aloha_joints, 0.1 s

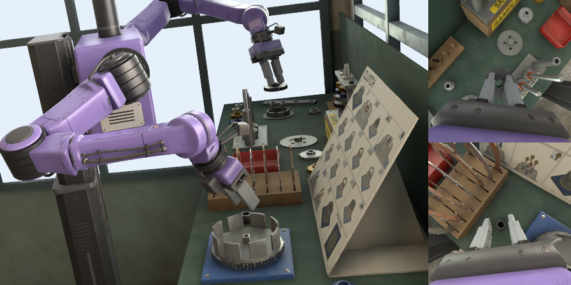R joints 109 147 71 130 71 85 -72, 272 -485 871, 46 26 -85, 50 -87 0, 38. L joints 126 41 54 104 109 63 -46, 520 101 979, 11 -39 -91, -96 -27 0, 23. Torso joints 703. Base. Camera 84 -1526 1341, 13 94 -30, 98 -17 -13
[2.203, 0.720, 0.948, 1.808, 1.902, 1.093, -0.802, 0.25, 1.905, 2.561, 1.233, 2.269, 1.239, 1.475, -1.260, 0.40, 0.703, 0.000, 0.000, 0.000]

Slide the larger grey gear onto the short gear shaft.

[2.340, 0.796, 0.961, 2.021, 1.878, 1.118, -0.657, 0.00, 1.905, 2.562, 1.233, 2.270, 1.239, 1.474, -1.260, 0.40, 0.703, 0.000, 0.000, 0.000]
